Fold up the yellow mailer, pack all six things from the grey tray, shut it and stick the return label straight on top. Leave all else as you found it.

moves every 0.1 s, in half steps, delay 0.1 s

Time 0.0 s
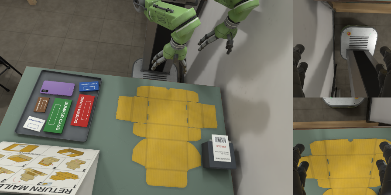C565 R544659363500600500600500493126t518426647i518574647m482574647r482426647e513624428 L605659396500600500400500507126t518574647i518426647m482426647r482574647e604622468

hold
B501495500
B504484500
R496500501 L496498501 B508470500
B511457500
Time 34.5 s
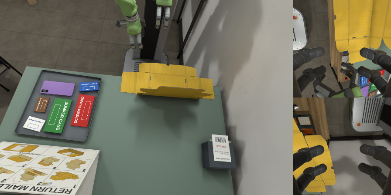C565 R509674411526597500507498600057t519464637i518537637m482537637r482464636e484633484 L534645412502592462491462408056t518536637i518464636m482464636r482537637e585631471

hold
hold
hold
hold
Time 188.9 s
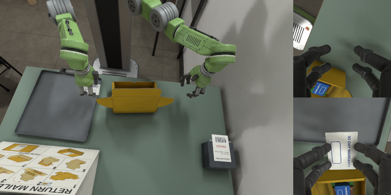C565 R462675341499600500502500600038t519474646i518528646m482528646r482471646e430631407 L570672342486599499545506411039t518528647i518472647m482472647r482528646e533625403

R625502499
R625500492499496498500
R624500490499494498500
R615504492
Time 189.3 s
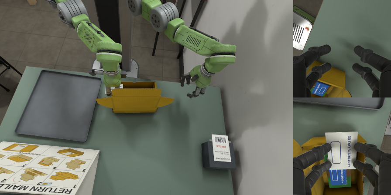C565 R488675340499600501498499600038t519474646i518528646m482528646r482471646e445626399 L570672342486599499545506411039t518528647i518472647m482472647r482528646e533625403

R588520491498498497500
R558536489498498497500
R526542492
R507538495
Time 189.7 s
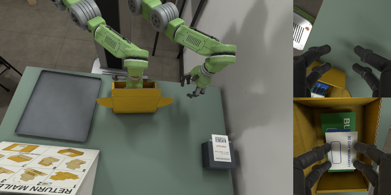C565 R505680338498600501497499600038t519474646i518528646m482528646r482471646e454623395 L570672342486599499545506411039t518528647i518472647m482472647r482528646e533625403

R499532498
R497524499
R498512501
R497504502497500499500
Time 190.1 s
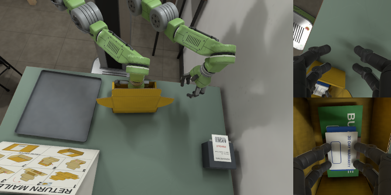C565 R506687337500600500496500600038t519474646i518528646m482528646r482471646e454627395 L570672342486599499545506411039t518528647i518472647m482472647r482528646e533625403

hold
hold
Rr500519495
Rt500506498i500487497m500487497r500514497
Rt500498500i500498499m500497499r500503499
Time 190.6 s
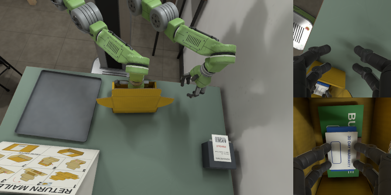C565 R506687337500600500496500600038t519474646i518528646m482528646r482471646e454627395 L570672342486599499545506411039t518528647i518472647m482472647r482528646e533625403

Rt500492500i500505500m500505500r500495500
Rt500491501i500507501m500507501r500494501
Ri500507501m500507501r500493501
Ri500506501m500507501r500497501
Ri500502500r500499500
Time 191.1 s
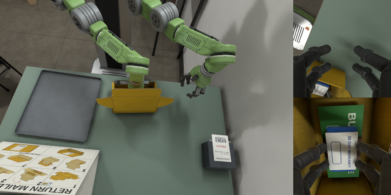C565 R506687337500600500496500600052t519466647i518534647m482533647r482466647e454627395 L570672342486599499545506411039t518528647i518472647m482472647r482528646e533625403

R498496504t500501500i500499500m500501500r500501500
R498488504m500498500
R499476506
R498466508
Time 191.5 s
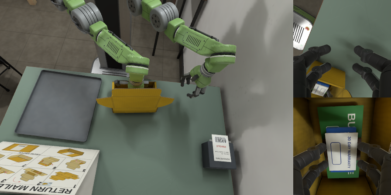C565 R506687337500600500496500600053t519466647i518535647m482536647r482465647e454627395 L570672342486599499545506411039t518528647i518472647m482472647r482528646e533625403

R498462511
R497462514
R496466512
R498478508
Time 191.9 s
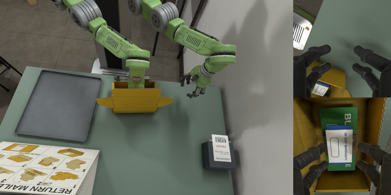C565 R506679339500600499496501600052t519466647i518534647m482535647r482466647e454624397 L570672342486599499545506411039t518528647i518472647m482472647r482528646e533625403

hold
hold
hold
R497494502 L497494502
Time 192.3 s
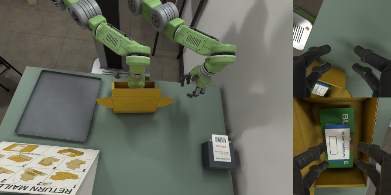C565 R506677340500600499496501600052t519466647i518534647m482535647r482466647e454623397 L570672342486599499545506411039t518528647i518472647m482472647r482528646e533625403

R497484502e502494496 L497482502e503488498
R497474502e502488496 L498472504e503480498
R497474502e503482498 L499472503e503480498
R499480503e503482498 L499480503e503484498
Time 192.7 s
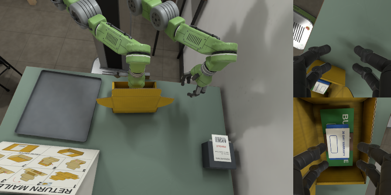C565 R506674340500600500496500600052t519466647i518534647m482535647r482466647e454622396 L570669342486599499545506411039t518528647i518472647m482472647r482528646e533623403

R499486503e503484498 L498486501e503486498
R498484501e502484499 L498486501e502486499
R497482502e502484499 L498482504e502486499
R497484502e502484499 L498482504e502486499
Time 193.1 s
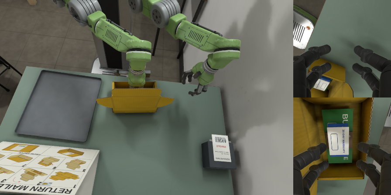C565 R506671340500600500496500600052t519466647i518534647m482535647r482466647e454618396 L570665342486599499545506411039t518528647i518472647m482472647r482528646e533619403

R498484504e502484499 L497482502e502486499
R498484504e502484499 L497484502e503486498
R498482504e502484499 L499482503e503484498
R497484502e502484499 L499484503e503484498
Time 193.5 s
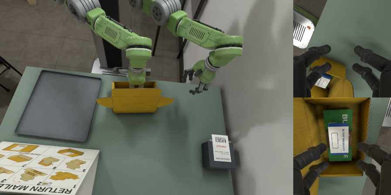C565 R506667340500600500496500600052t519466647i518534647m482535647r482466647e454614397 L570661342486599499545506411039t518528647i518472647m482472647r482528646e533615403

R498482501e502482496 L498482501e502484499
R498484501e503482498 L497484502e502486499
R498480504e502482499 L498482504e502486499
R498482504e502484499 L498482504e502486499
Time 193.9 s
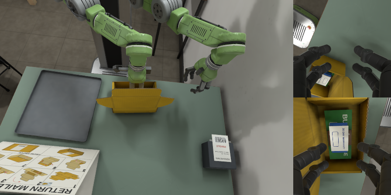C565 R506664339500600500496500600052t519466647i518534647m482535647r482466647e454612396 L570659342486599499545506411039t518528647i518472647m482472647r482528646e533613403

R498482504e502484499 L499480503e503484498
R497484502e502484496 L498484501e502486496
R498484501e502484496 L497484502e503486498
R498486501e503486498 L497484502e502488499
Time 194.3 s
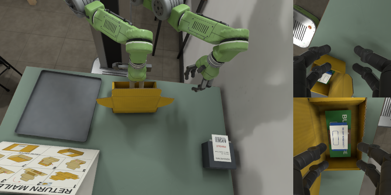C565 R506660340500600500496500600052t519466647i518534647m482535647r482466647e454608396 L570655342486599499545506411039t518528647i518472647m482472647r482528646e533609403

R498486504e502486499 L498486504e502488499
R498486504e502486499 L498486504e503488498
R498486504e502486499 L499486503e503488498
R497486502e501486497 L498484501e502488496
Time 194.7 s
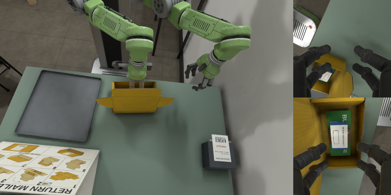C565 R506658340500600500496500600052t519466647i518534647m482535647r482466647e454605397 L570652342486599499545506411039t518528647i518472647m482472647r482528646e533606403

R497486502e501486497 L497486502e503488498
R498484501e502486496 L497484502e502486499
R498484501e503486498 L498484504e503488498
R498488504e502488499 L499486503e503490498
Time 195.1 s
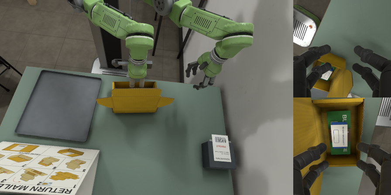C565 R506655340500600500496500600052t519466647i518534647m482535647r482466647e454603396 L570650342486599499545506411039t518528647i518472647m482472647r482528646e533604403

R498488504e502488499 L498488501e503490498
Re502490499 L497492502e502492499
Re502494499 Le502496499
hold
